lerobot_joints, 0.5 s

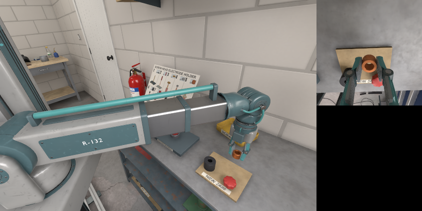R joints -9 90 91 90 0 -90 -31, 683 99 878, 0 0 -100, 64 -77 0, 29. Torso joints 617. Base. Camera 404 -276 1336, -1 87 -50, 100 -4 -9
{"j1.pos": -8.9, "j2.pos": 89.9, "j3.pos": 91.0, "j4.pos": 89.8, "j5.pos": -0.1, "j6.pos": -89.9, "j7.pos": -31.1, "grip.pos": 30, "t1.pos": 616.8, "forward.pos": 0.0, "left.pos": 0.0, "turn_left.pos": 0.0}

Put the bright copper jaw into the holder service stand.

{"j1.pos": -11.8, "j2.pos": 101.9, "j3.pos": 85.1, "j4.pos": 83.9, "j5.pos": -0.1, "j6.pos": -102.0, "j7.pos": -28.2, "grip.pos": 1, "t1.pos": 616.8, "forward.pos": -0.1, "left.pos": 0.1, "turn_left.pos": 0.0}
